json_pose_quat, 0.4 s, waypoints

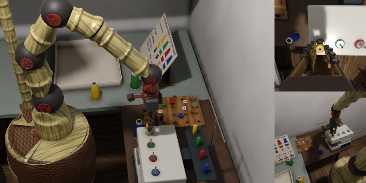R 393 -210 276, 0 1 -100, -31 -95 -1, 24. Base. Camera -168 -1185 1521, 33 65 -69, 89 -46 0
{"arm": {"position": [0.393, -0.210, 0.276], "rotation": [0.004, -0.988, 0.157, 0.002], "gripper": 0.024}, "base": [0.000, 0.000, 0.000]}

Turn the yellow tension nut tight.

{"arm": {"position": [0.392, -0.211, 0.276], "rotation": [0.002, -0.811, 0.586, 0.005], "gripper": 0.022}}
